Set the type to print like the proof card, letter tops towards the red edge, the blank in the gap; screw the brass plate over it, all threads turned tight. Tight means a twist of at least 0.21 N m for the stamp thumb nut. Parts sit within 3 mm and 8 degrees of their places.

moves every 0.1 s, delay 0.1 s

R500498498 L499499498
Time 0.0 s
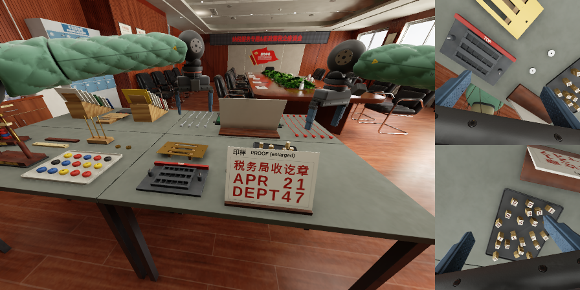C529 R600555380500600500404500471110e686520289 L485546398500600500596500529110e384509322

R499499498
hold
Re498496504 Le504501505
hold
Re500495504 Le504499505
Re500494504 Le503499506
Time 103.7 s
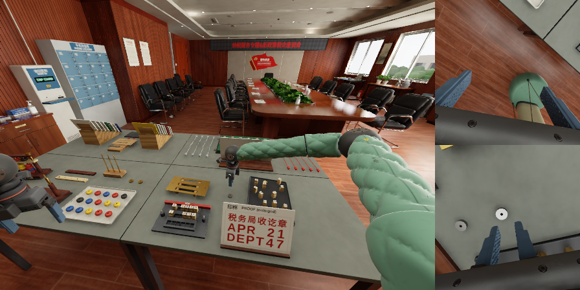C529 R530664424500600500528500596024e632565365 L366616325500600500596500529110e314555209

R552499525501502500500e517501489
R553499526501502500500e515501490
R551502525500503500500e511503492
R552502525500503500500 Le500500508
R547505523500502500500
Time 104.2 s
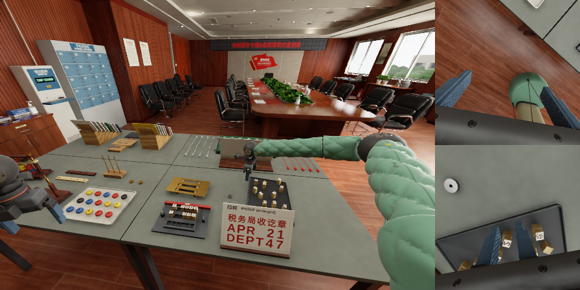C529 R556666438500600500533500595024e644566358 L366617325500600500596500529110e313555209

R542510519500502499500
R527510513e496504503
R514511505501501500500
R504505501
hold
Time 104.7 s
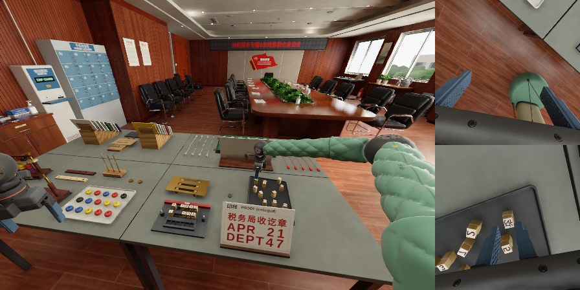C529 R571669445500600500535500594024e647566355 L366615325500600500596500529110e313555209

hold
hold
R500506500
R500513501500501500500
R500517500
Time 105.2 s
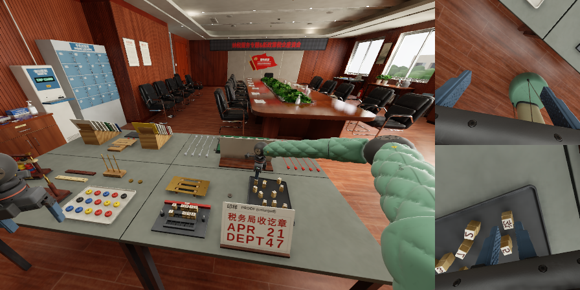C529 R571671445500600500535500594024e647566355 L366615325500600500596500529110e313555209

R500515499
R500510499
R500505499
hold
hold
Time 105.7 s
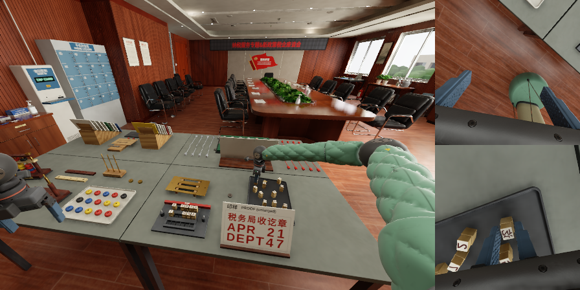C529 R571677445500600500536500593024e646569356 L366615325500600500596500529110e313555209

R501499499500500500476
hold
hold
hold
R500497499
R500491499
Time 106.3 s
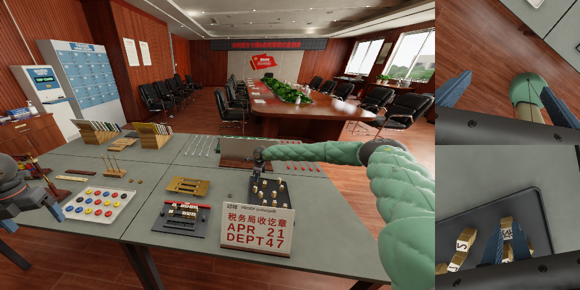C529 R571678445500600500536500593015e646570356 L366615325500600500596500529110e313555209

R500482499
R501471499
R498463498
R485464492500499500500e495487504 Le500500508
R470472484500498500500e488489510
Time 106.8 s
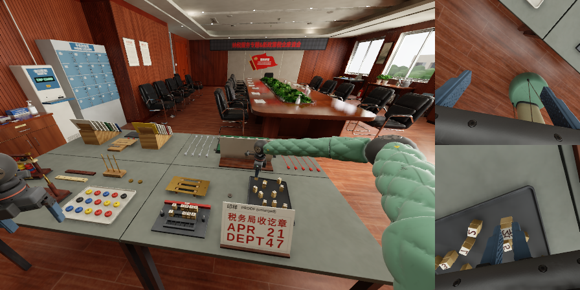C529 R570665445500600500536500593015e648566354 L366615325500600500596500529110e313555209

R457481480500498500500e482493514
R450489477499497500500
R446494475500497500500
R447498474500497500500
R449499475500497500500e470501520
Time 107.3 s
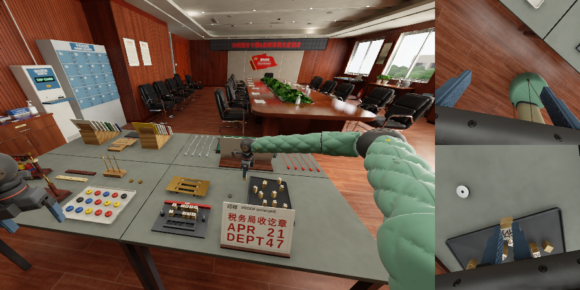C529 R546659434500600500531499595015e642562359 L366616325500600500596500529110e313555209

R449498475500497500500e468499520
R449498475500497501500e466502520
R448499475500497501500e464503520
R449499476500497500500
R448499475500497500500
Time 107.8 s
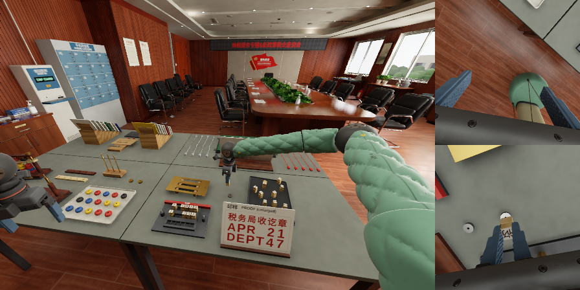C529 R519658421500600500526500596015e629561367 L366615325500600500596500529110e313555209

R448499475500497501500
R449499475500497501500
R449498475500497500500e455503517
R450498476500497500500e453501516
R448498475500497501500
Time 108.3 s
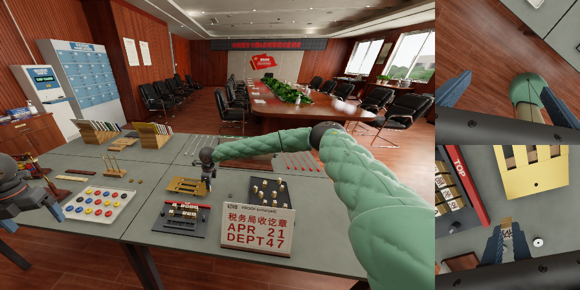C529 R492658408500600500521500598015e610562376 L366615325500600500596500529110e314555209

R449499476500497501500
R450500476500497500500
R451502476500497500500e447506510
R454504477500497500500 Le500496507
R460506480500497501500e455510505
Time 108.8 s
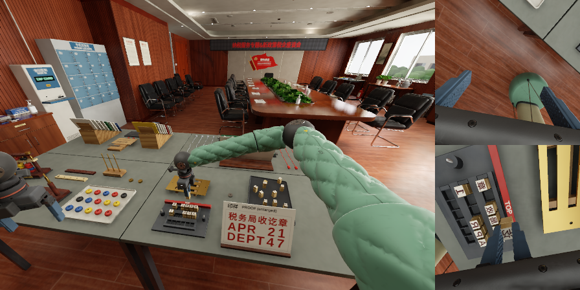C529 R465658396500600500515500599015e586562382 L366614325500600500596500529110e314554209

R473507487e470514502
R488511492 Le500501507
R497504498
R500502499500500500500
hold
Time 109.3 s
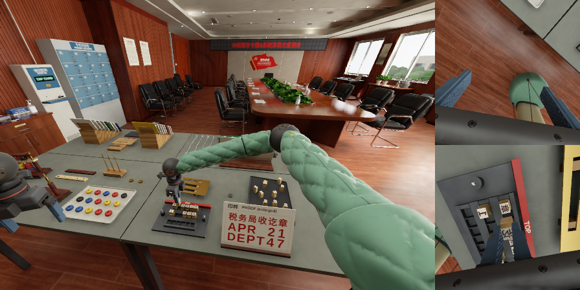C529 R455663391500600500513500599015e575567383 L367615325500600500596500529110e314554210

hold
hold
hold
R503499499
R504499499
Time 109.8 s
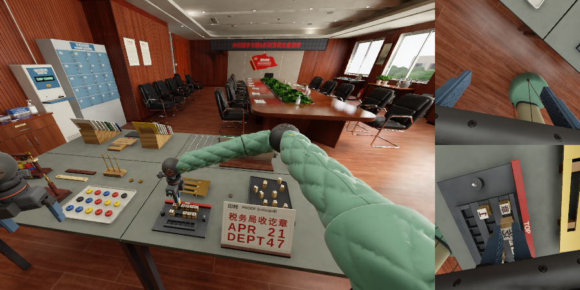C529 R454663391500600500513500599015e575567383 L367615325500600500596500529110e314554209

hold
hold
hold
R500509500
R500520500
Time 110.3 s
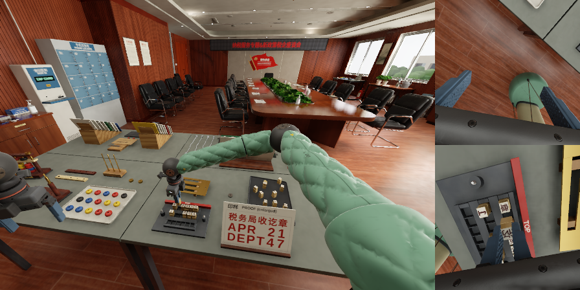C529 R455663391500600500513500599015e575567383 L367615325500600500596500529110e314554209

R500523500e487513500
R501518500e488510500
R501512499e492512499
R501509499e492512499 Le501500508
R501506500
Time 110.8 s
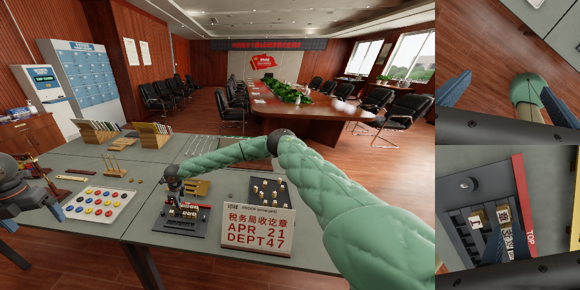C529 R455673391500600500513500599015e573572382 L367616325500600500596500529110e314554209

R501504499500500500510
R501500499500500500509
hold
hold
R501497499
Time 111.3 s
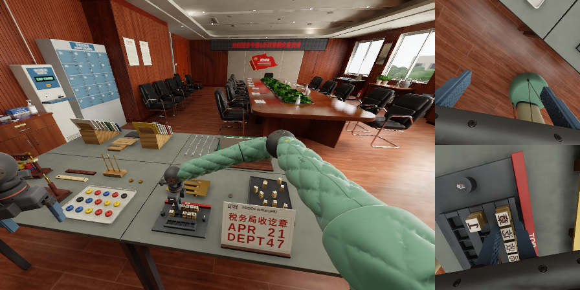C529 R455676391500600500513500599024e573573382 L367615325500600500596500529110e314554209

R501491500
R501484500
R501476499
R504473500500499500504
R518478506500498500500
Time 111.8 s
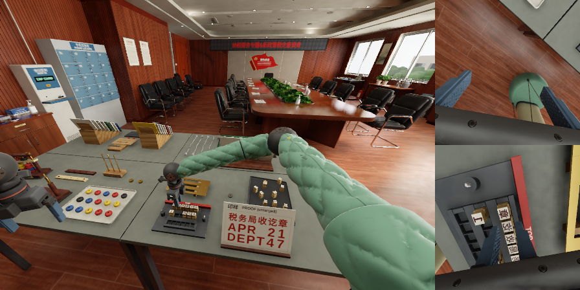C529 R454669391500600500513500599024e574570383 L367615325500600500596500529110e314554209

R534485513500496500500
R548492518500494500500
R553496520500493500500e540495494
R556498521500492500500e541497492
R554498521500492500500e538498491 Le500500506
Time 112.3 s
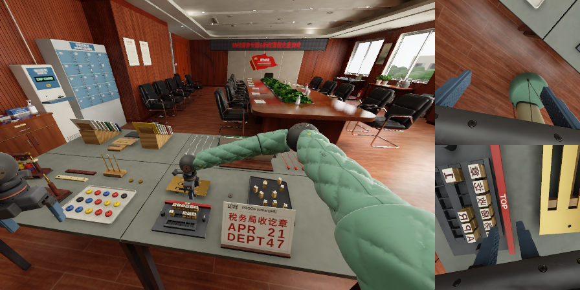C529 R475664400500600500504500600028e591566381 L367615325500600500596500529110e314554209

R555499521500493500500e537500490
R555499520500493500500e536499489
R556498521500492500500
R555499521500492500500
R557499522500493499500
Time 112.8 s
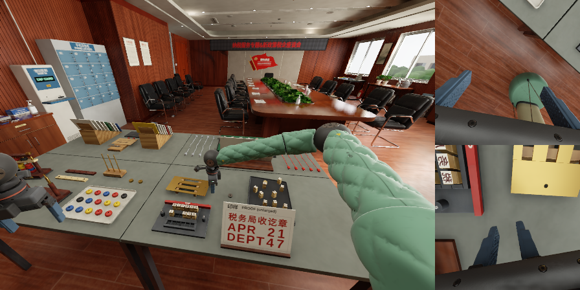C529 R503663411500600500489500599028e614563374 L366616325500600500596500529110e314554209

R555499521500493499500
R554499521500493500500e526499487
R554498521500493500500
R554498521500493500500
R554499520500492500500
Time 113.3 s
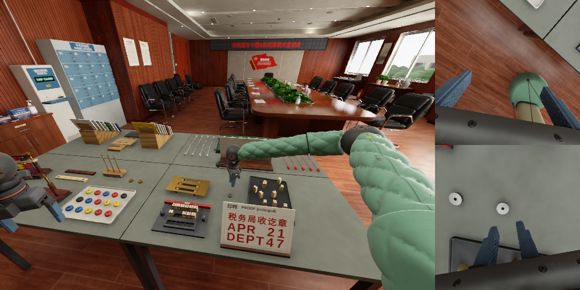C529 R531663423500600500476500597028e633562365 L366615325500600500596500529110e313554209

R555499520500492500500e520501487
R556499521501493500500e519499487
R555499521501493500500
R554500521500493500500
R555500521500492500500
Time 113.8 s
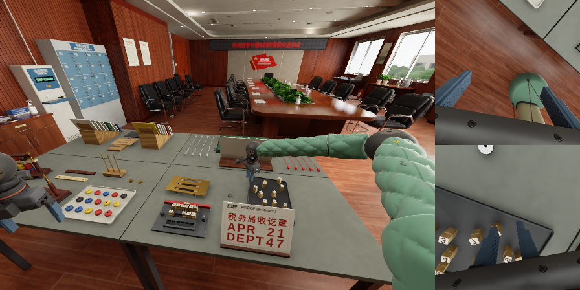C529 R556663433500600500464500593028e647562356 L366615325500600500596500529110e313554209

R555502521500493500500
R551506519500493499500e505505496
R543508516500494499500e500504500
R528510511501496500500e497506503
R515509505 Le500496508
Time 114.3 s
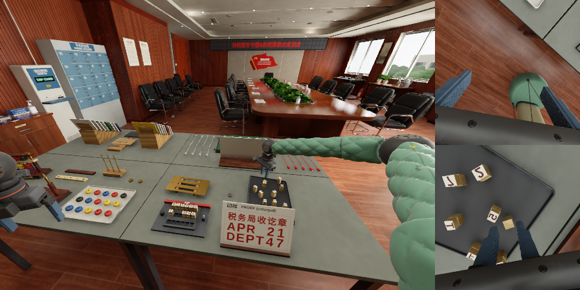C529 R583665444500600499452501588028e654563349 L366614325500600500596500529110e313554209

R505507501
hold
R500500498
hold
hold
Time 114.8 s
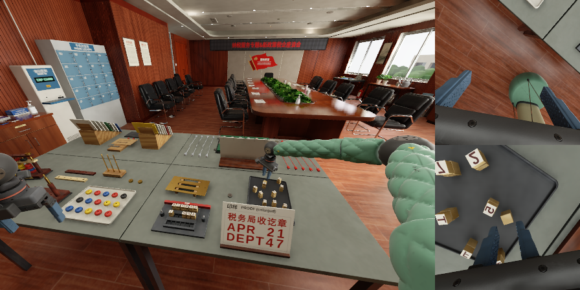C529 R587669446500600500451500587028e654564349 L366615325500600500596500529110e313554209

hold
hold
R499498499
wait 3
R500506498500497500500
R501513498500495500500
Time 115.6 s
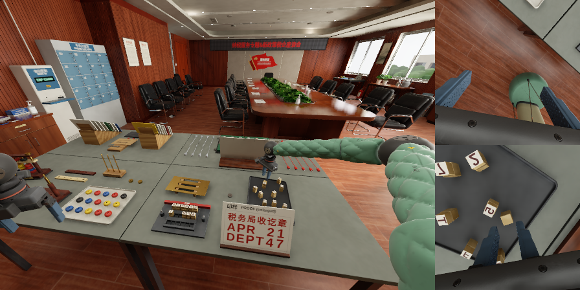C529 R586669445500600500451500587028e654564349 L366615325500600500596500529110e313554209

R501519498500496500500
R500518500
R499516499
R500512499
R501507499
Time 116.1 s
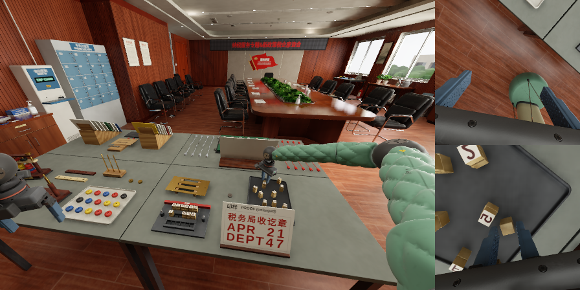C529 R586679445500600500447500585028e652568351 L366615325500600500596500529110e313554209

R501504499
hold
hold
R500498499500500500472
hold
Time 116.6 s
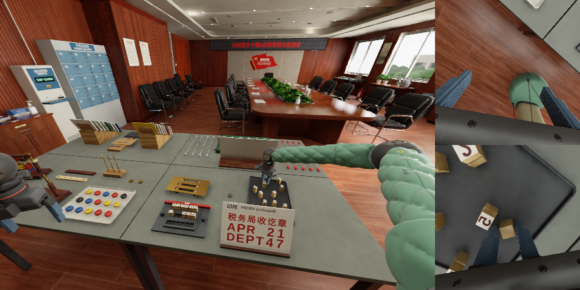C529 R587681445500600500447500585028e652569351 L366615325500600500596500529110e313554209

hold
hold
R500497499
R500491499
R500482499
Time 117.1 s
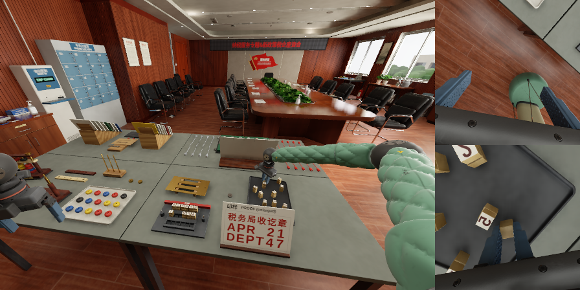C529 R587680445500600500447500585019e652569351 L366615325500600500596500529110e313554209

R500471499
R498463498
R484464491500502500500
R469471483500505499500
R456481477500507499500e487492512
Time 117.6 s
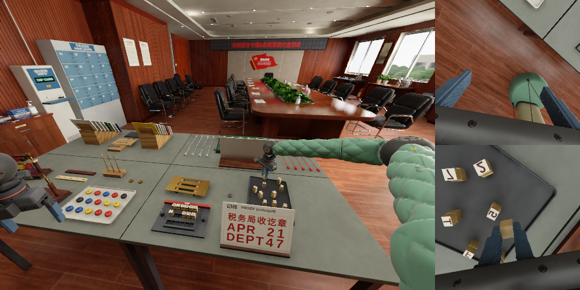C529 R582666443500600501449499586019e655564349 L366615325500600500596500529110e313554209

R451490475499507500500
R448495473499508501500
R448496473500508501500
R449498472500508500500e476500519
R448499472500508500500e473498521
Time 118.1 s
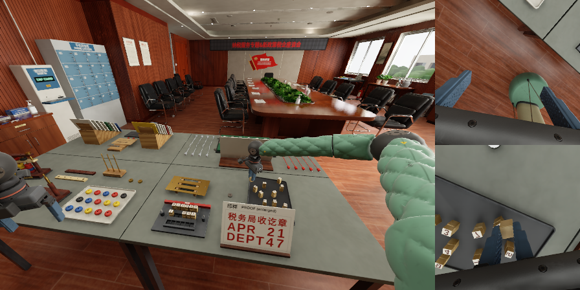C529 R556661430500600500461500592019e650561353 L366615325500600500596500529110e313554209

R448499473500508500500
R447499472500508500500
R447498472500508501500
R449499473500508501500e466503521
R450499473500508500500e464503521
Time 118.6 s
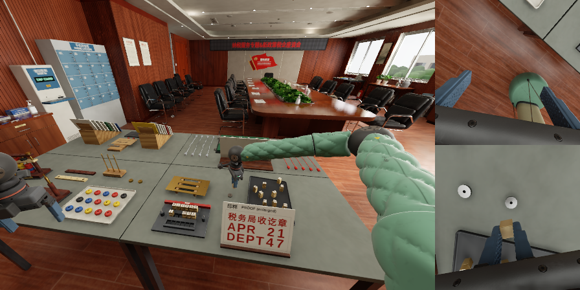C529 R531661417500600500474500597019e637561362 L366615325500600500596500529110e313554209

R449499473500508500500e460502522
R449499473499508501500
R449498473500508501500
R450499473500508500500
R450499473500508500500e453506518
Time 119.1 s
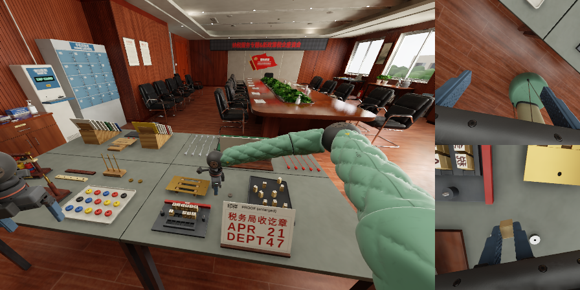C529 R502661402500600500490500600019e619562372 L366615325500600500596500529110e314554209

R448498473500508501500e450505517
R449499473500508501500
R448501472500508500500
R451502474500507500500
R454503476500507501500e451508509
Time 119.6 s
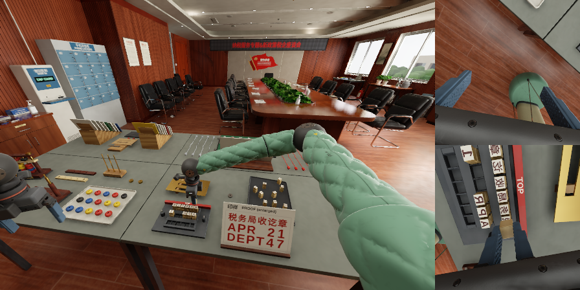C529 R474663388501600500505500600019e596565380 L366616325500600500596500529110e314554209

R460506478500506501500e455511506
R474508485500504500500e467512504 Le500499508
R487509492
R496506496500501501500
R500499499
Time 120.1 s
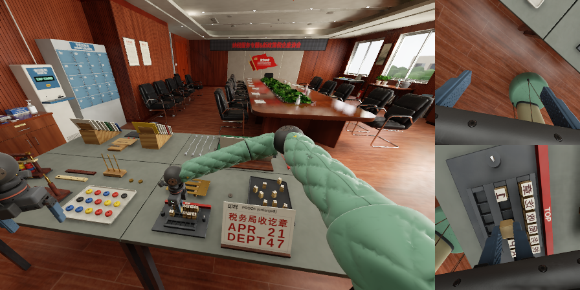C529 R459667380501600500513500599019e579569382 L367615325500600500596500529110e315554210

hold
hold
hold
hold
hold
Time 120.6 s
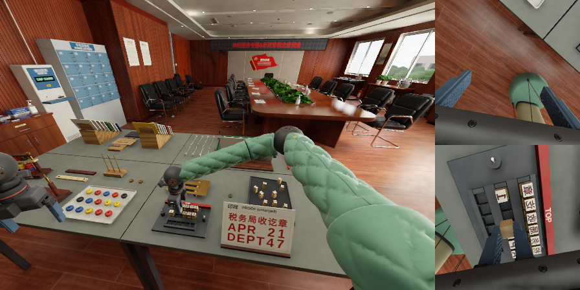C529 R459667380500600500513500599019e579569382 L367615325500600500596500529110e314554209

hold
hold
R502510500
R502520500
R501522500
R501517500
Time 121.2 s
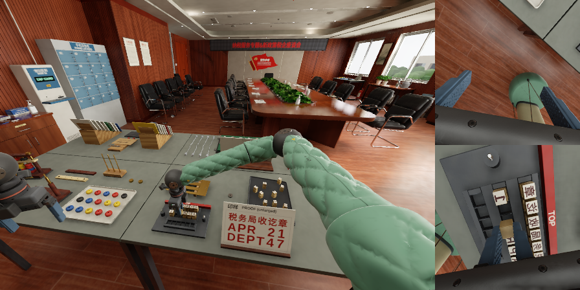C529 R459672380500600500513500599019e578572382 L367615325500600500596500529110e314554210

R501513499
R501510498
R501506499
R501503499501500500510
R501501499500500500509
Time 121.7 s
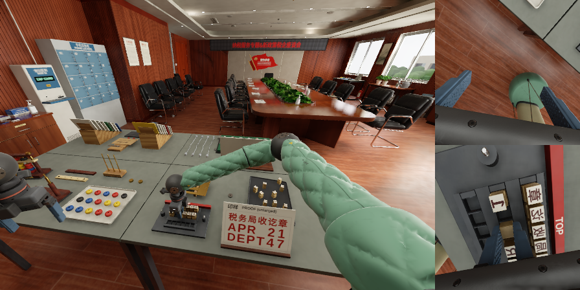C529 R459678380500600500513500599019e577576382 L367615325500600500596500529110e314554209

hold
hold
R501497500
R501491500
R501483499
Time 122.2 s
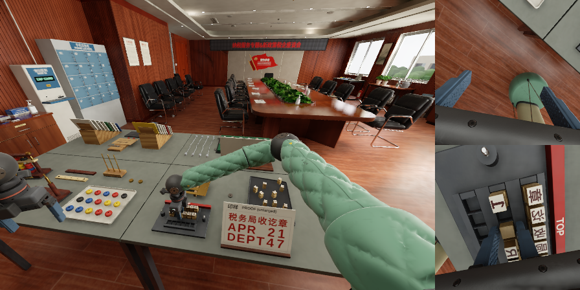C529 R459679380500600500513500599028e577576382 L367616325500600500596500529110e314554209

R501473499e497485502
R504468500500501500496e502483501
R518470507500503500500e515485499 Le500500506
R535479514500506500500
R548489519500508500500
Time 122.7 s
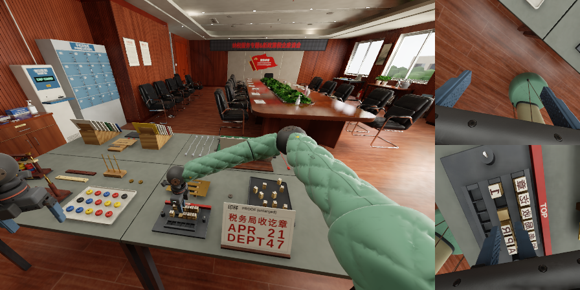C529 R464666382500600500516500599024e582569382 L367616325501600500596499529110e315554210

R553491523500509500500
R554497522500509500500
R554498523500510500500e540496489
R553498522500510500500
R554498523500510499500
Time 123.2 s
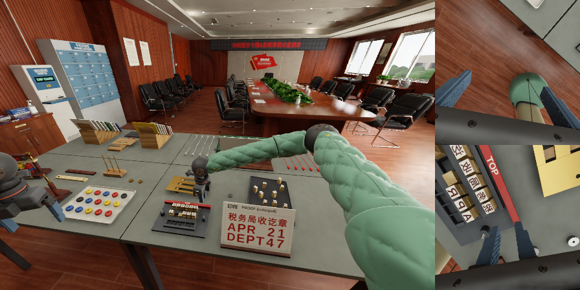C529 R490663394500600500532500595024e606565377 L366615325500600500596500529110e314554209

R554499522500509499500
R554499523500509500500
R554499522500510500500e532500484
R555499523500510500500e532497483
R554499523500509500500e530497483
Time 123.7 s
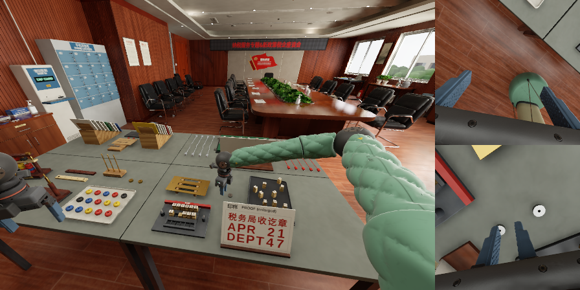C529 R518664406500600500548500587024e629565367 L366616325500600500596500529110e314555209

R555500523500509500500
R554498523500510500500
R553499522501510500500
R554500522501509499500e520500485
R554502523500509499500e518500486
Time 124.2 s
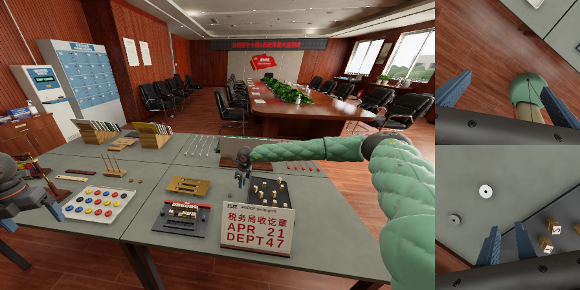C529 R543663417500600500561500579024e646564357 L366615325500600500596500529110e313555209

R548505520500508500500e512504490
R543510518500508500500e509507492
R529510512e501505499
R514511505500503500500
R504506501
